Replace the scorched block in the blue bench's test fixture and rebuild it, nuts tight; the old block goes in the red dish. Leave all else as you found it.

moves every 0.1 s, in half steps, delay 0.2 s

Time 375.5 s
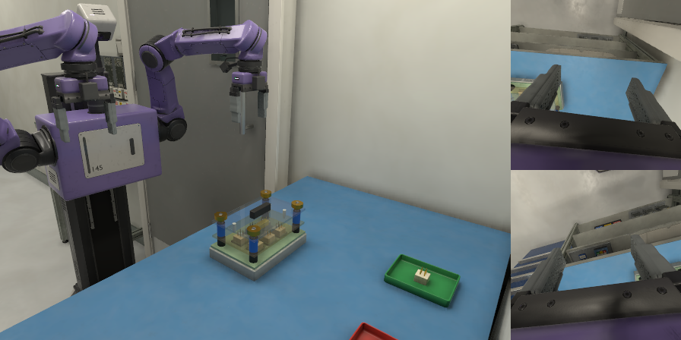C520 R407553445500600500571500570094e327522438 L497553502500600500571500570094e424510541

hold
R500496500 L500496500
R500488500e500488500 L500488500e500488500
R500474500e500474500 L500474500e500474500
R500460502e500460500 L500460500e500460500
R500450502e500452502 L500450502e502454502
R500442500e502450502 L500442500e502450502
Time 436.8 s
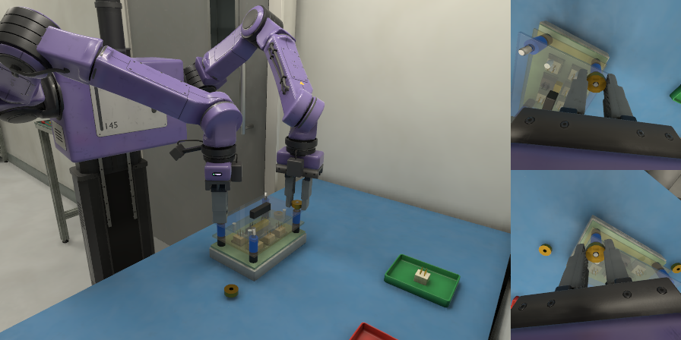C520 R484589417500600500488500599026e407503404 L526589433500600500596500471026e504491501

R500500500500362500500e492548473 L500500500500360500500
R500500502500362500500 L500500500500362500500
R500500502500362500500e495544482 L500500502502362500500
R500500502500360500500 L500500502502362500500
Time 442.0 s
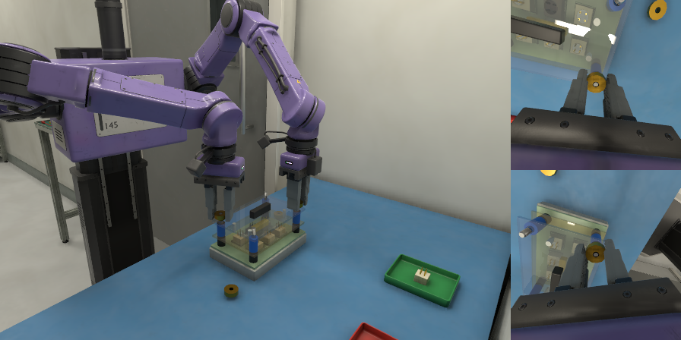C520 R484589417500600499400500510027e404516397 L526589433500600500549500587026e491486492

R500498502500376500512e495542490 L500498500500378498513
R500500502500460500500 L500498502500460498500
R498500500500554500500e500488502 L500498502500554498500
R500500500500618500500 L500500502500618500500
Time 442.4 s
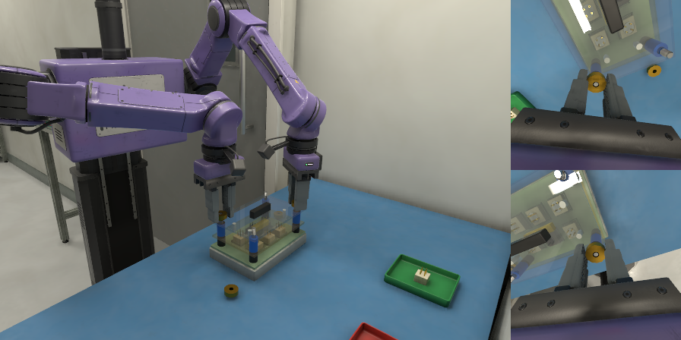C520 R484589417500600500429500430039e403523395 L526589433499600500465500594025e483486487

R502500502500636500500e505458512 L500502500500638500500
R500500502500640500500 L500502500500640500500
R500500500502640500500e505456516 L500500500500640500500
R498498498502640500500 L500498500500640500500
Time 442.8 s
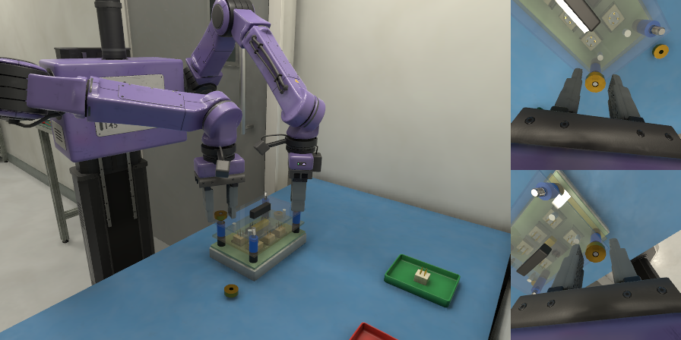C520 R484589417500600500403500475039e404518396 L526589433500600500517500599039e488486490

R500500500500640500500e509460521 L500498500500640500500
R500498500500640500500 L500500500500638500500
R500500500500640500500e510460527 L500500500500638500500
R500498500500638500500 L500500500500638500500
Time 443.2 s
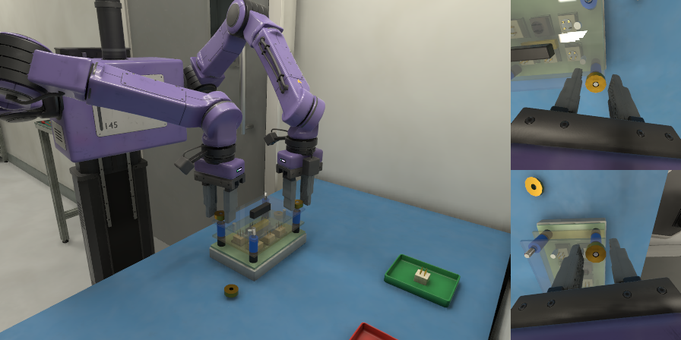C520 R484589417500600500420500561039e405510399 L526589433500600500588500548039e497487496

R500500500500638500500e512460533 L500500500500640500500
R500498500500638500500 L500500500500640500500
R500500500502640500500 L500500500500638500500
R500500500500640500500e513462541 L500500500500638500500e540534529
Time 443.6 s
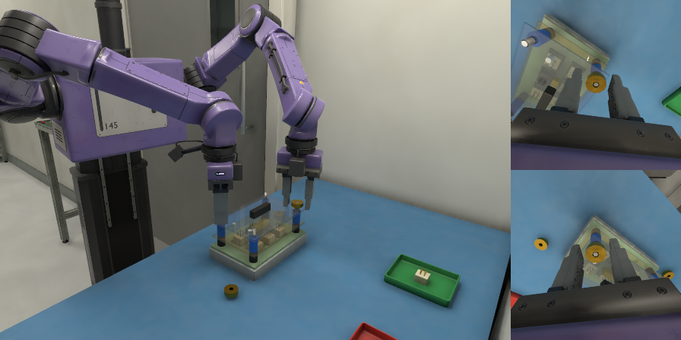C520 R484589417500600499498501600039e407502405 L526589433500600500592500461039e505492502

R498500500500640500500 L500500500498638500500
R498500500500638500500 L500500500498638500500
R500500500500638500500e515470549 L500500500500638500500
R500498500500638500500 L498500500500640500500
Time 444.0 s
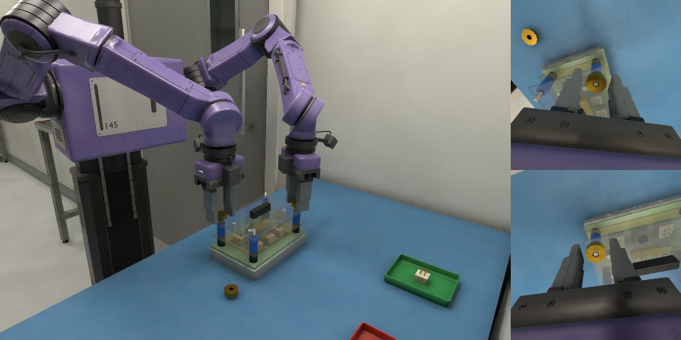C520 R484589417500600500577500564039e410495413 L526589433500600500527500404039e512498507

R500498500500622500461 L500500500500624500461
R500498500500540500500 L500500500500540500500e509514509
R500500500500446500500e492512473 L500500500500444500500
R500500500500382500500 L500500500500382500500
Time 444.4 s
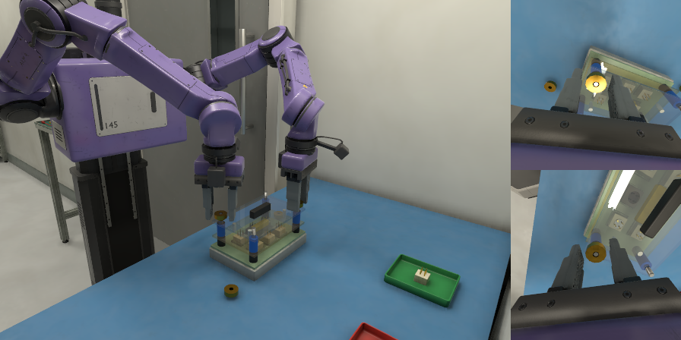C520 R484589417500600500598500482027e413490422 L526589433500600500444500417039e517504511

R500500500500362500500 L500500500500362500500
R500500500502360500500e481534447 L500500500500360500500
R500500500502360500500 L500500500500360500500
R500500500500360500500e483540449 L500500500500360500500
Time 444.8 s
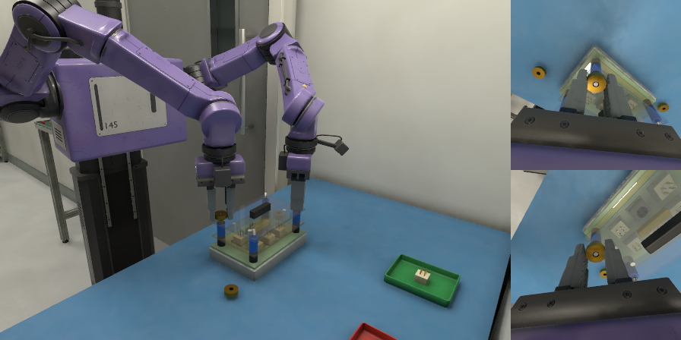C520 R484589417500600499594500534027e411492417 L526589433500600500493500400026e515500509

R500500500500360500500 L500500500500360500500
R500500500500362500500 L500500502502360500500e462470474
R500500500500362500500 L500500502502362500500
R500500500500360500500e488546465 L500500502502362500500
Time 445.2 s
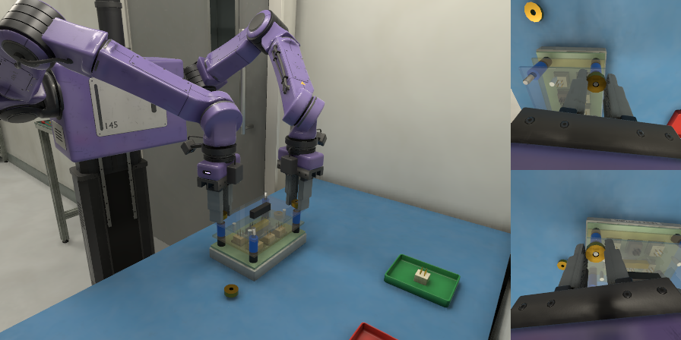C520 R484589417500600500532500595027e408499407 L526589433500600499574500433026e508493504

R500500500500360500500 L500500502502362500500
R500500500500360500500e488550469 L500500502502360500500
R500500500500362500500 L500500502502360500500
R500500500500362500500e493548478 L500500500500360500500
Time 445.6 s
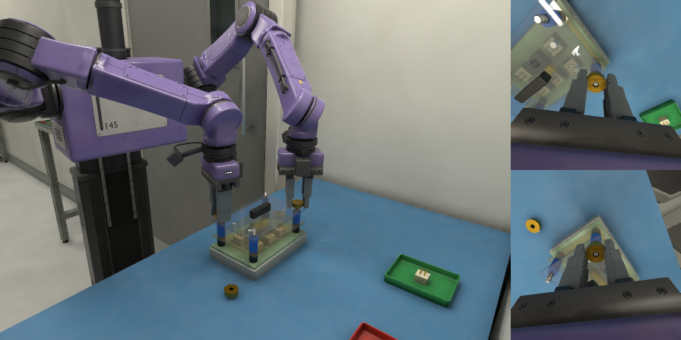C520 R484589417500600500446500584027e406507401 L526589433500600500599500515026e500489499

R500500500500362500500 L500500500500362500500
R500500500500360500500e495548484 L500500500500362500500
R500500500500360500500 L500500500500362500500
R500500500500360500500e497542490 L500500502500360500500
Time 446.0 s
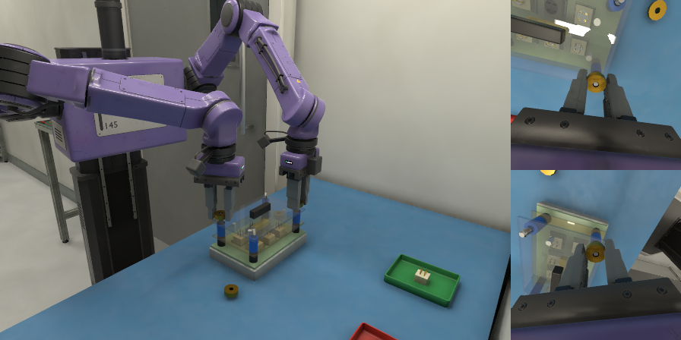C520 R484589417500600500401500510027e404516397 L526589433500600500549500587026e491486492

R500500500500376500512 L500500500500376500513
R500500500500460500500e500512498 L500500502500460500500
R500500502500554500500e500488502 L500500502500556500500
R500500502500618500500 L500500502500618500500
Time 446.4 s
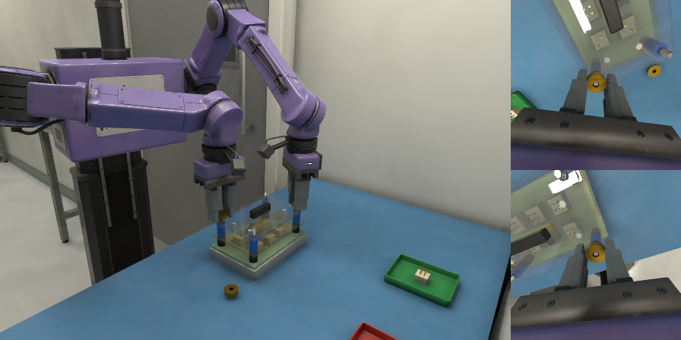C520 R484588417500600500428500430039e403523395 L526589433500600500465500594026e483486487

R500500502500636500500e503458510 L500500500500636500500
R500500500500640500500 L500500500500640500500e550504533
R500498500500640500500 L500498498500640500500
R500498500500640500500e507456518 L500498500500640500500
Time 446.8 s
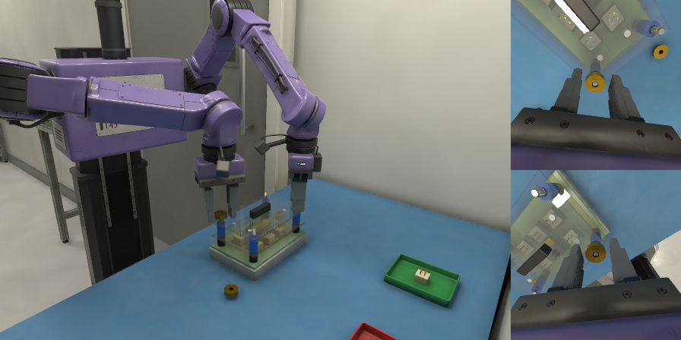C520 R484589417500600500403500475039e404519396 L526589433500600500517500599039e488486490

R500498500500640500500 L500498500500640500500
R500500502500640500500e509460523 L500500500500640500500
R500500500500640500500 L500500500498638500500
R500500500502638500500 L500500500498638500500
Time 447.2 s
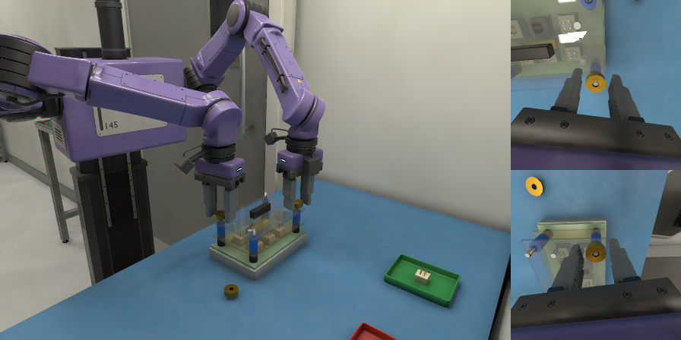C520 R484589417501600500420500561039e405510399 L526588433500600500588500548039e497487496

R500498500502638500500e512458533 L500500500500638500500
R500498500500638500500 L500500500500638500500
R498500500500640500500e514462537 L500500500500638500500e544534531
R498500500500640500500 L500500500500640500500
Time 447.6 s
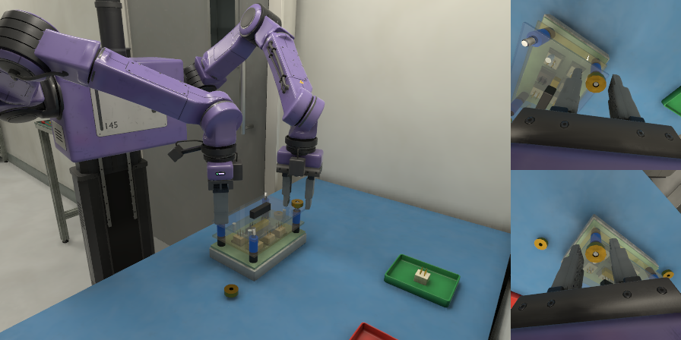C520 R484589417500600500498500600039e407502405 L526589433500600500592500461039e505491502

R500500500500640500500 L500500500500640500500
R500498500500638500500e515468547 L500500500500638500500
R500498500500638500500 L500500500498638500500
R498500500502638500500 L500500500498638500500
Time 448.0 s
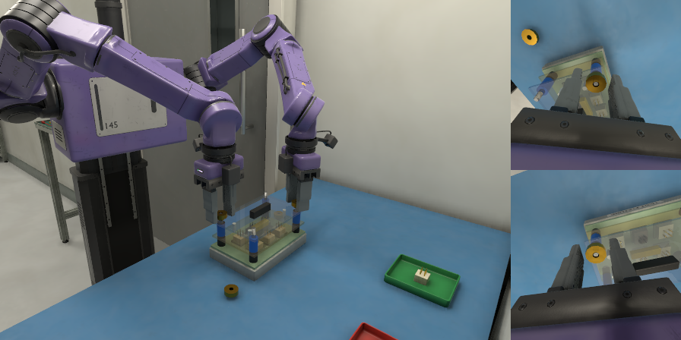C520 R484589417500600500577500564039e409495413 L526589433500600501527501404039e512498507

R500500500500632500500e515476547 L498500500500632500500e525538518
R500500500500590500500 L500500500500590500500
R500500500500542500500 L500500500500542500500
hold
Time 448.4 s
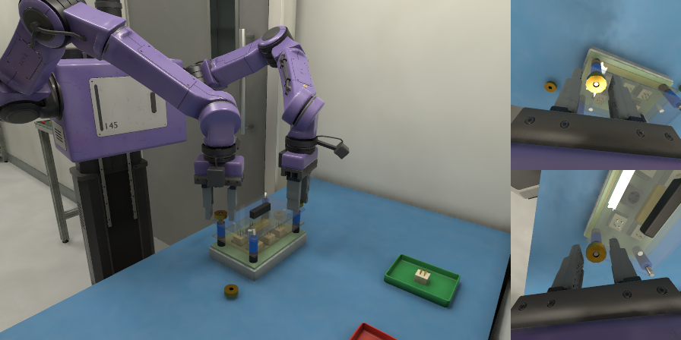C520 R484589417500600500598500481039e412490422 L526588433500600500443500418039e517504511

hold
hold
R500498500500450500461 L500500500500450500461
R500498500500400500500 L500500500500400500500
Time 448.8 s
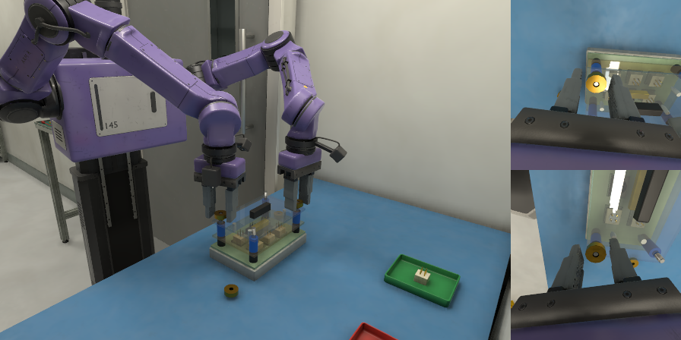C520 R484589417500600500593500463039e413489424 L526589433500600500428500430039e519506512

R500500500500368500500 L500498500500366500500
R500500500500360500500e481530447 L500498500500360500500e473464482
R500500500500360500500 L500498500500360500500
R500500500500360500500 L500498500500360500500
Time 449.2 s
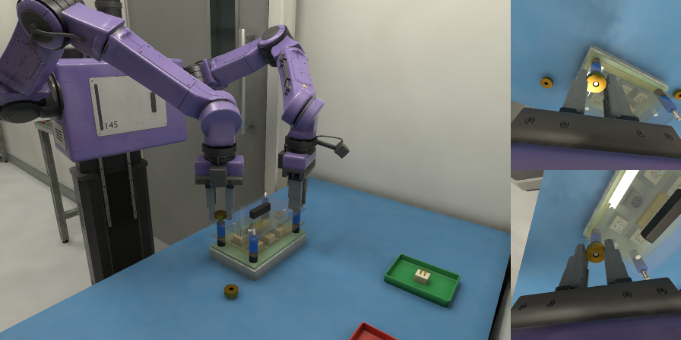C520 R484588417500600500599500512026e411491419 L526589433500600500471500404027e516502510

R500500500502362500500e483540451 L500500500500360500500
R500500500502362500500 L500500502502362500500
R500500500500360500500e487544457 L500500502502362500500e462470474
R500500500500360500500 L500500502502362500500
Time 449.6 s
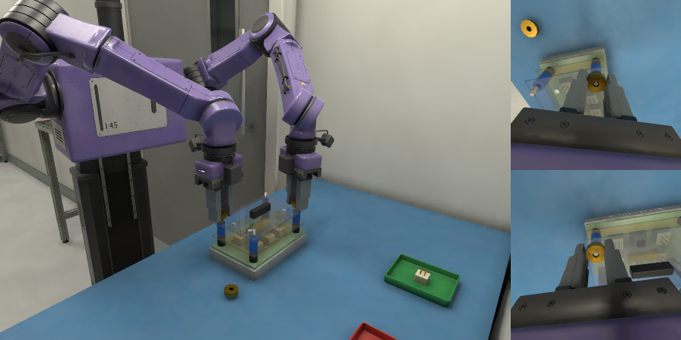C520 R484588417500600500552500585026e408497410 L526589432500600499557500418027e510495506

R500500500500360500500e488546465 L500500502502360500500
R500500500500362500500 L500498502502360500500
R500500500500362500500e490548471 L500498502502360500500
R500500500500362500500 L500498502500362500500
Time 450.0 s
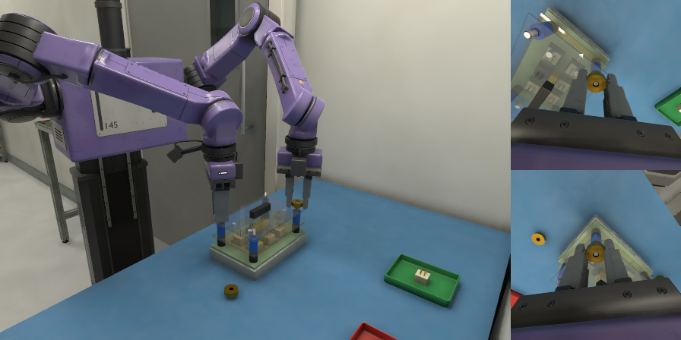C520 R484588417500600500466500594026e406505402 L526588432500600500600500493027e502490500

R500500502500360500500e493548478 L500500502500362500500
R500500502500360500500 L500500502500362500500
R500500502500360500500e495546484 L500500502500360500500
R500500502500360500500 L500500502500360500500
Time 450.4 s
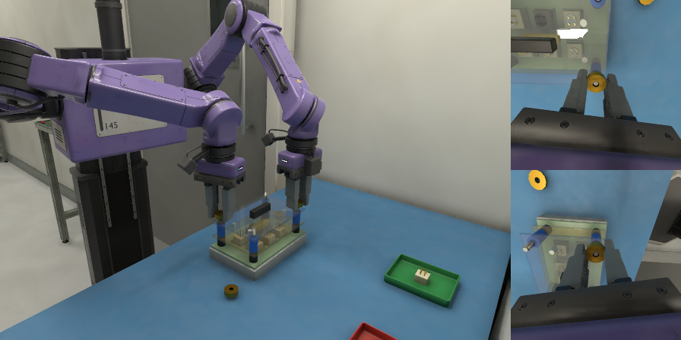C520 R484588417500600500405500532026e404514398 L526588432500600500568500574027e493487494

R500500502500360500500e495546488 L500500502500360500500
R500500502500378500513 L500498502500378500512
R500500502500460500500 L500500500500462500500
R500500502500554500500e504486504 L498500500500554500500
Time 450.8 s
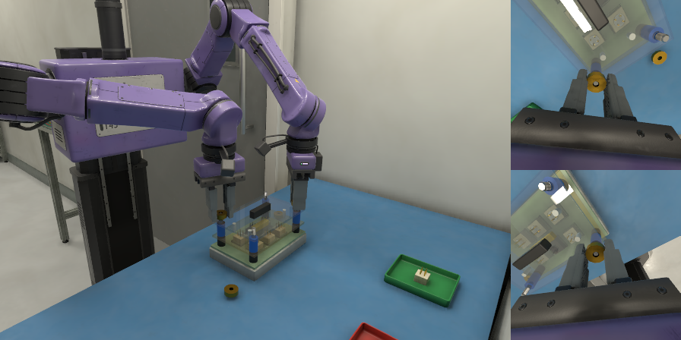C520 R484588417500600500416500446026e403522395 L526588433500600500484500599027e485486488

R500500500500618500500 L500500500500618500500
R500500500500636500500e503460510 L500500500500636500500e548500533
R500498500500640500500 L500500500500640500500
R500498502502640500500e509458517 L500500500500640500500
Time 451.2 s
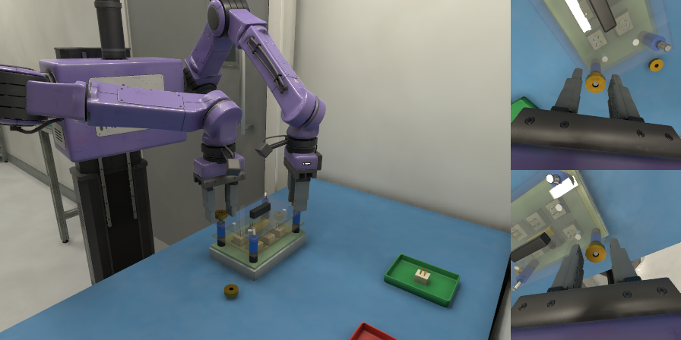C520 R484588417500600500417500445039e403521395 L526588433500600500483500599039e485486489

R500498500500640500500 L500498500500640500500
R500500500500640500500e507458520 L500498500500640500500
R500500500500640500500 L500500500500638500500
R498500500502638500500e508460525 L500500500500638500500
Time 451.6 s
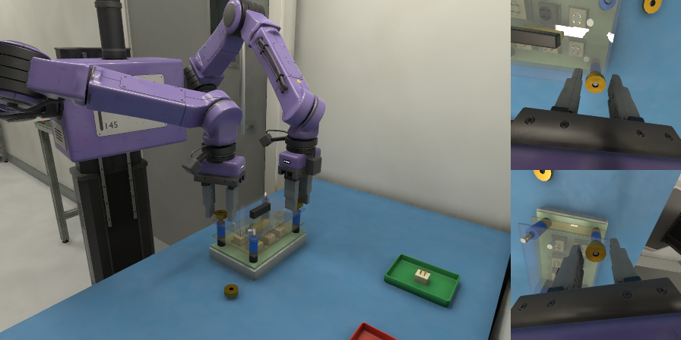C520 R484588417500600500409500541039e405512398 L526588433500600500575500566039e495487495

R500498500502638500500 L500500500500638500500
R500498500500640500500e510460531 L500500500500640500500
R500498500500640500500 L500500500500640500500
R500500500500640500500 L500498500500638500500e544532531
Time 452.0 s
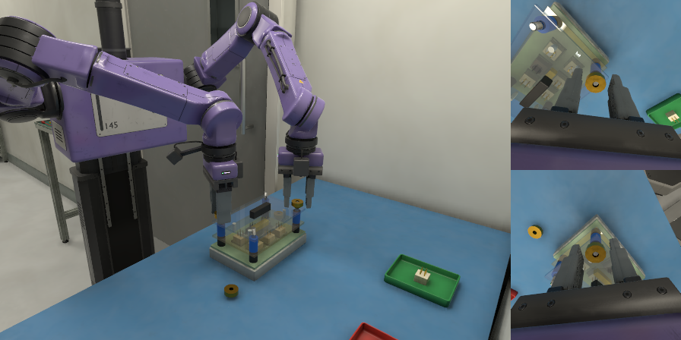C520 R484588417500600500475500597039e406504403 L526588433500600500599500483039e503490501

R500500500500638500500 L500500500500638500500
R500500500500638500500e513466543 L500500500500638500500
R500500500500638500500 L500500500500640500500
R498500500500640500500 L498500500500638500500
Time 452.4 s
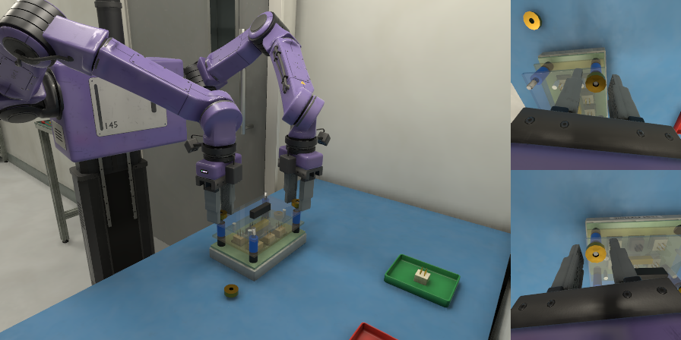C520 R484588417500600500561500579039e409496410 L526588433500600500548500412039e511496506

R498498500500640500500e515472549 L498500500500638500500
R500498500500622500461 L500500500500622500461
R500500500500538500500 L500500500500540502500
R500500500500446500500 L500500500498446500500e494488498
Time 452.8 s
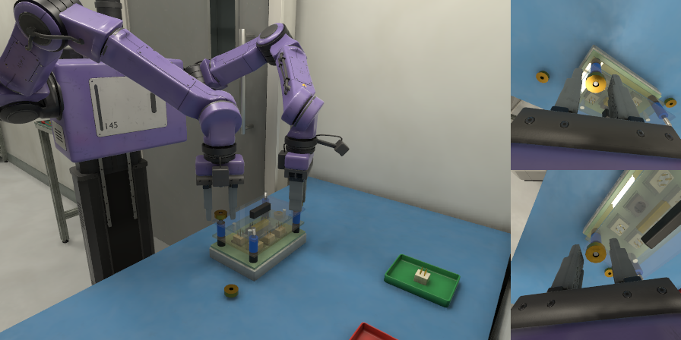C520 R484588417500600500600500502039e411491420 L526588433500600500462501408039e516503510

R498500500500382500500 L500500500500382500500
R500500500500362500500e481530445 L500500500500362500500
R500500500500360500500 L500500500500360500500
R500500500502362500500 L500500500500360500500
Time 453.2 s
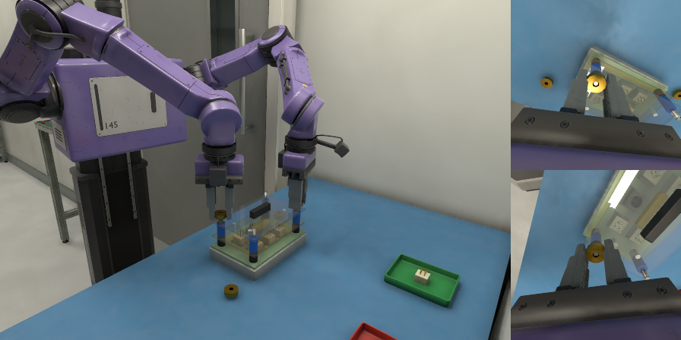C520 R484588417500600500599500512025e411491419 L526588433500600500471500404026e516502510

R500500500502360500500e485540453 L500500500500360500500
R500500500500360500500 L500500500500360500500
R500500500500360500500e487546457 L500500500500360500500e462472474
R500500500500362500500 L500500500502362500500
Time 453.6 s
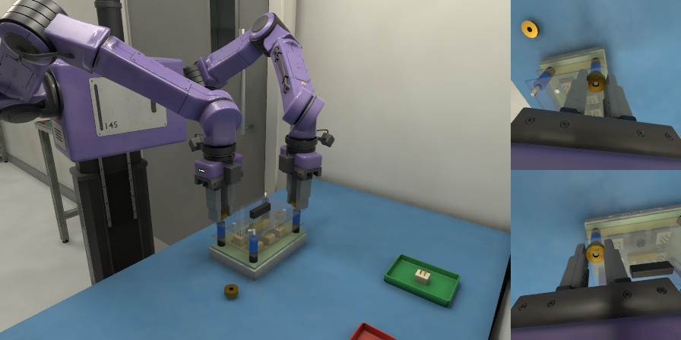C520 R484588417500600500552500585025e408497409 L526588433500600500557500418026e510495506

R502500500500362500500e490548465 L500500500502362500500
R502500500500360500500 L500500502500360500500
R502500500500360500500e490548471 L500500500500360500500
R500500502500360500500 L500500500500360500500
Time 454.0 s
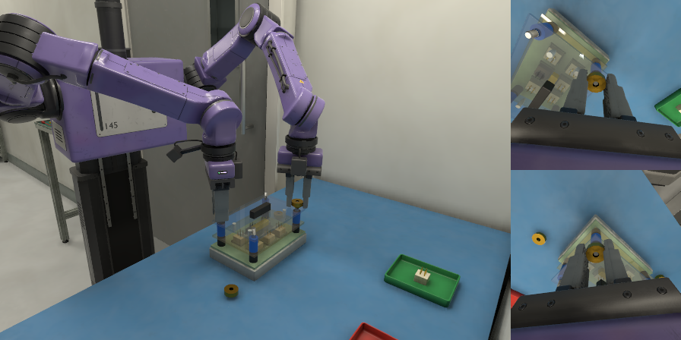C520 R484588417500600500466500594025e406505402 L526588433500600500600500493026e502490500

R500500502500362500500e493550478 L500500500500362500500
R500500502500360500500 L500500500500362500500
R500500502500360500500 L500500500500362500500
R500500502500360500500e497544488 L500500500500360500500
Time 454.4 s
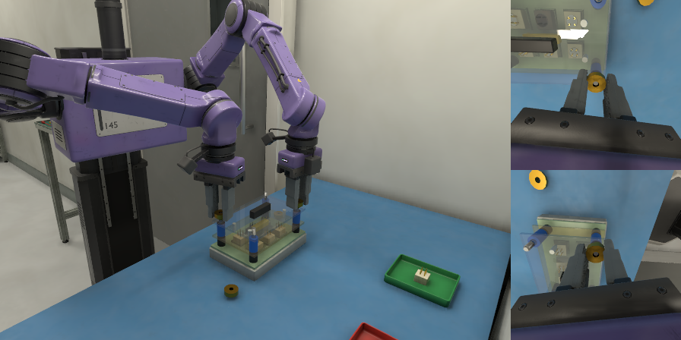C520 R484588417500600500405500532025e404514397 L526588433500600500567500574026e493486494

R500500502500360500500 L500500502500360498500
R500500502500376500514e499542492 L500500502502376498513
R500500502500454500500 L500500502502456498500
R500500502500544500500 L500500500500544500500
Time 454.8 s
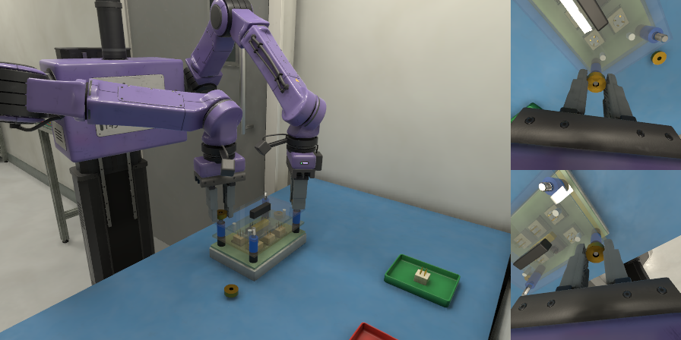C520 R484588417500600500416500446025e403522395 L526588433499600500484500599026e485486488

R500500500500604500500e502468506 L502500500500604500500e540498527
R500500502500622500500 L502500500500622500500
R500500502500624500500e503466510 L500500500500624500500
R500498500500624500500 L498500500500624500500
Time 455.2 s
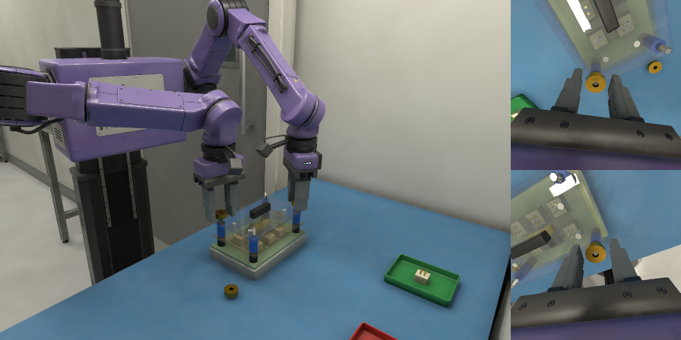C520 R484588417500600500414500450039e403521395 L526588433500600500489500599039e485486488

R500498500500624500500e505464514 L498500500500624500500
R500498500500624500500 L500498500500624500500
R500500500500624500500 L502498500500622500500
R500500500500624500500e507462520 L500500500500622500500
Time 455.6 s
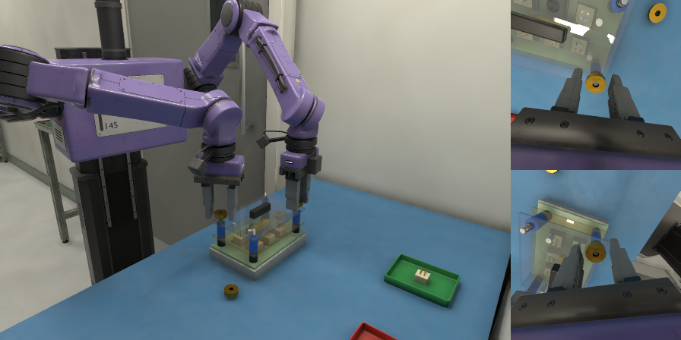C520 R484588417500600500404501527039e404514397 L526588433500600500564500577039e493486494

R500498500502624500500 L500500500500622500500
R500498500502616500500 L500500500500616500500
R500498498500578500500 L500500500500580500500
R498500500500536500500
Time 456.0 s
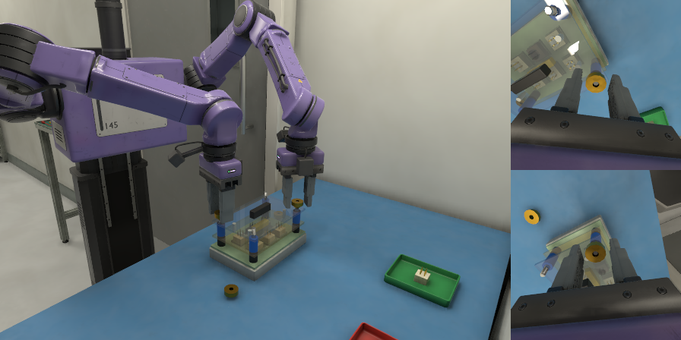C520 R484588417500600500452500588039e406507401 L526588433500600500600500509039e501489499

hold
R498500500
L500498500500500500500
hold
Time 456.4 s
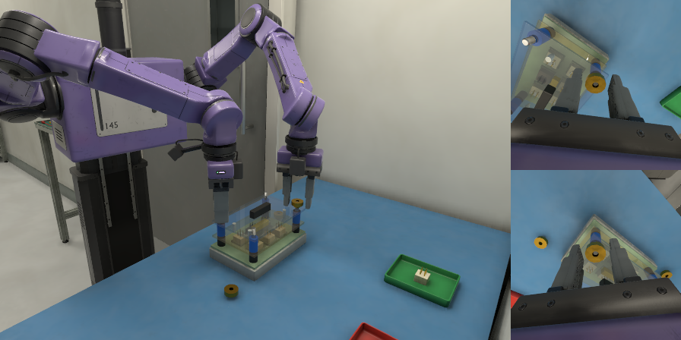C520 R484588417500600500485500599039e406503404 L526588433500600500596500473039e504491501

hold
R500500500500454500461e497520486 L500500500500452500461
R500500500500406500500 L498500500500406500500
R500500500500376500500e492542473 L498500498500376500500
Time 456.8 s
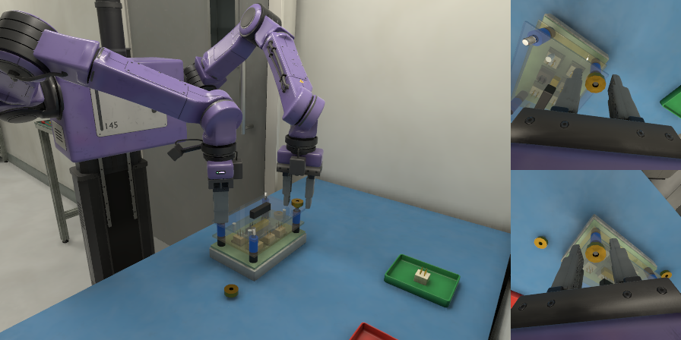C520 R484588417500600500485500599039e406503404 L526588433500600500596500473039e504491502

R500500500500370500500 L500500498500370500500
R500500500500370500500e492548475 L500500500500368500500
R500500500500370500500 L500500500500370500500
R500500500500370500500 L500500500500370500500e460492471
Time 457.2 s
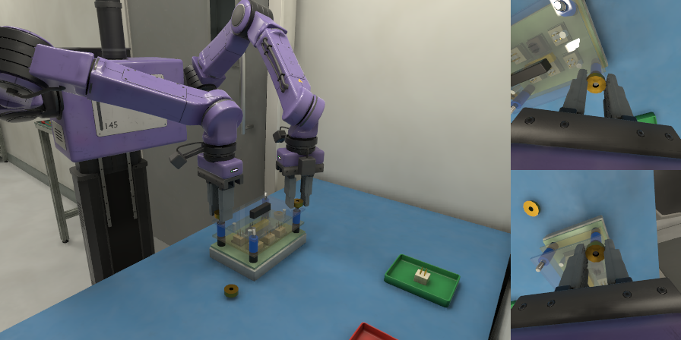C520 R484588417500600500426500568027e405510399 L526588433500600500592500540027e497487497

R500500500500368500500e495542486 L500500500500370500500
R500500500500368500500 L502500500500370500500
R500500500500378500500e495538490 L502498500500378500500
R500496500500418500500 L502496500502416500500
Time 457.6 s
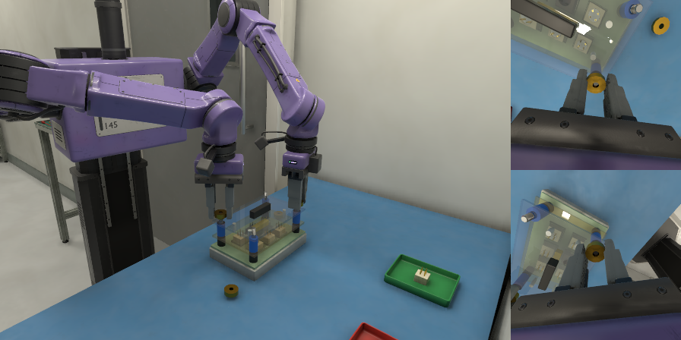C520 R484588417500600500401500490027e404518396 L526588433500600500531500595027e489486492

R500494500500460500500 L502492500
L502494502500490500500
hold
hold
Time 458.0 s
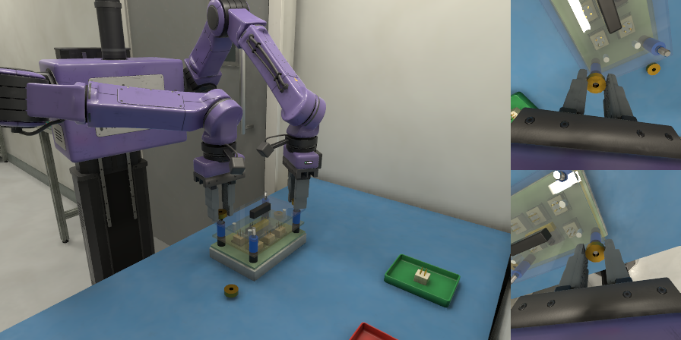C520 R484587417500600500422500437027e403523395 L526588432500600500474500597027e484486488

hold
R500484502500506500500 L500492500
R498470500500516500500 L502484500500502498500
R490462493500550500500e490468499 L502472502500508498500
